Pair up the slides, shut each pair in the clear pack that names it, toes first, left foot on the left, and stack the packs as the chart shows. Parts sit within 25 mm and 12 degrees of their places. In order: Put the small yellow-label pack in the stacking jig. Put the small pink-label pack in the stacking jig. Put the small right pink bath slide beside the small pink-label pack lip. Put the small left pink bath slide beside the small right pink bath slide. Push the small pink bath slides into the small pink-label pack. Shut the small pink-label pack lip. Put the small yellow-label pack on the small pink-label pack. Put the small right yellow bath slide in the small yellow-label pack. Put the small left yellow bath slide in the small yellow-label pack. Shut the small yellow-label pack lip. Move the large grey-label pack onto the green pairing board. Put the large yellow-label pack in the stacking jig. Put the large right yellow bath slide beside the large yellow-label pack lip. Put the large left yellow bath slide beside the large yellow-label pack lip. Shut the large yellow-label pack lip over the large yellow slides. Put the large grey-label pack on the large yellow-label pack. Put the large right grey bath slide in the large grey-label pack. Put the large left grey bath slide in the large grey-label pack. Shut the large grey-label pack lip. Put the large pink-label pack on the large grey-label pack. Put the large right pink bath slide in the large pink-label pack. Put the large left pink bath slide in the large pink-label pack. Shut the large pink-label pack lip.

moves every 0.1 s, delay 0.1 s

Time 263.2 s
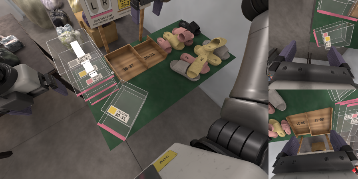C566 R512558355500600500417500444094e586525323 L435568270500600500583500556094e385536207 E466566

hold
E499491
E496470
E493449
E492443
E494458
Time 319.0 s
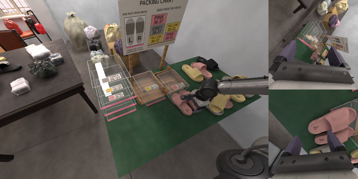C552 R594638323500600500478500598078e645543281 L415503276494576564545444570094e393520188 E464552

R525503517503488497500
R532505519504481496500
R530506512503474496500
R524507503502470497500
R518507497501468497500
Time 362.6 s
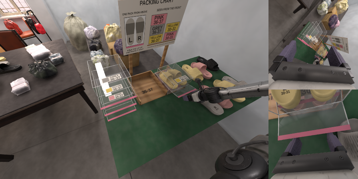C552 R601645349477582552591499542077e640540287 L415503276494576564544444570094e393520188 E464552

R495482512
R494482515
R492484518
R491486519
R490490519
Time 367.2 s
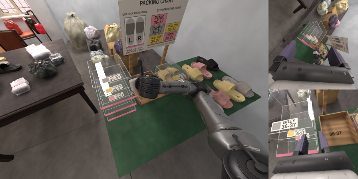C552 R499595339467558575592500540034e586603325 L415504276494576564544444570094e393520188 E464552

R494519515
R494519516
R493515516500500501500
R493513516
R493512515
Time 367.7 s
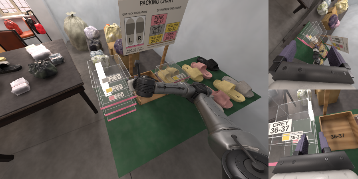C552 R496604348467557575591500540034e587606324 L415504276494576564544444570094e393520188 E464552

R493512515
R494511514
R497507509
hold
hold
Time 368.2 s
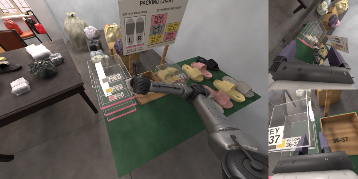C552 R493609354467557575591500541034e586607323 L415503276494576564544444570094e393520188 E464552

R500500499500500500466
hold
hold
hold
hold
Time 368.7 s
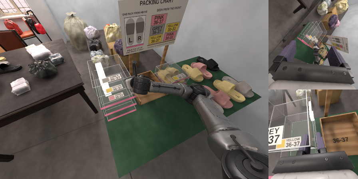C552 R493609354467557575591500541012e586607323 L415503276494576564544444570094e393520188 E464552

hold
hold
hold
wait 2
R499485500500501500500
R499470501
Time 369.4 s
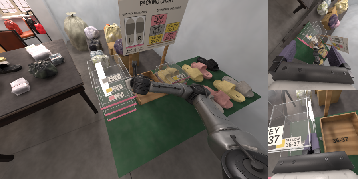C552 R493609354467557575591500540002e585606324 L415504276494576564544444570094e393520188 E464552

R499459503501500502500
R499456506504499504500
R499460514511496509500e506492502
R498467522518493514500
R496473519522489516500
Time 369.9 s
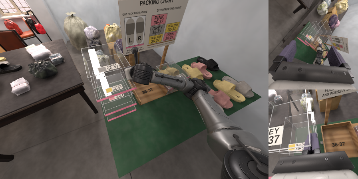C552 R492587359459546579590504544002e587600326 L415503276494576564544444570094e394520188 E464552

R493476511525485516500
R491483499525481514500
R490488488523478511500
R490495477521476508500
R491502470520474506500
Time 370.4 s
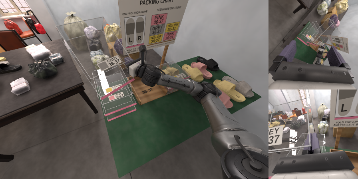C552 R488577359427497569569499573002e600604320 L415503276494576564544444570094e393520188 E464552

R493512464517472502500
R496520459514470499500
R501529457510470496500
R505537456507471492500
R510544458504472488500
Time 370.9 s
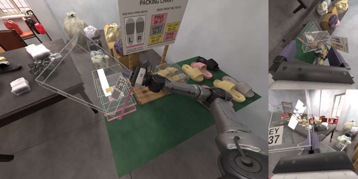C552 R485585340404484523526478594002e609605315 L415503276494576564544444570094e393520188 E464552

R515548461501474485500
R520552467498478481500
R523555472496482478500
R524558477496487475500
R523560480495491473500e500478505
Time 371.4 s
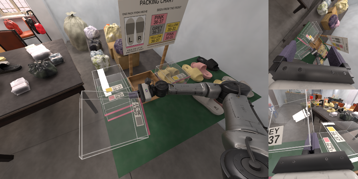C552 R495615319405518475472478593002e618588315 L415503276494576564544444570094e393520188 E464552

R522558485496495473500e495481507
R520554490497498474500
R514541493498500480500
R509525496498501488500
R504511498499500494500
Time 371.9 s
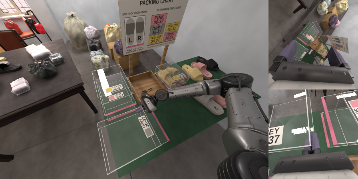C552 R505641313422554468461497592002e615583318 L415503276494576564544444570094e393520188 E464552

R501503499
hold
hold
hold
hold
R496509498498500501500
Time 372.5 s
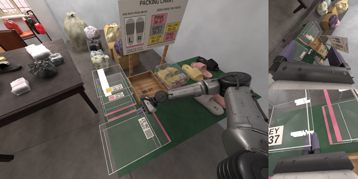C552 R506644312425558468460500592002e614582319 L415503276494576564544444570094e393520188 E464552

R493519496
R493521496
R495517498
R498513499
R500511500500500500522
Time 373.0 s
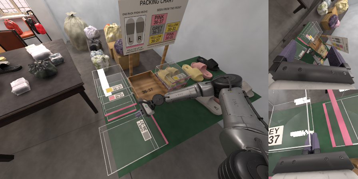C552 R503653311425557467460501592002e610588320 L415503276494576564544444570094e393520188 E464552

R500506500
hold
hold
hold
hold
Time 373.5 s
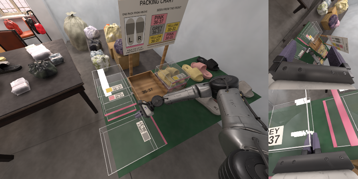C552 R503655311425557467460500592013e609589320 L415503276494576564545444570094e393520188 E464552

hold
hold
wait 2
R511492505
R522483510
R527479512500500499500
